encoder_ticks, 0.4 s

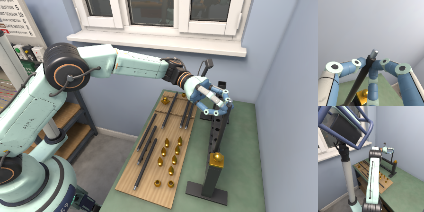R joints -47 41 71 -93 84 -149, 615 300 435, 81 -59 -7, -59 -80 -9, 8, tips 0 -19 146, 9 6 143, -1 6 144. Torso joints 304. Base. Camera 570 -106 787, -27 69 -67, 95 32 -5
1511,2515,2858,984,3004,356,8,0,-19,146,9,6,143,-1,6,144,304,0,0,2048

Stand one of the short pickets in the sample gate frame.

1516,2564,2890,974,3005,437,7,0,3,135,-9,-5,129,18,-11,126,304,0,0,2048
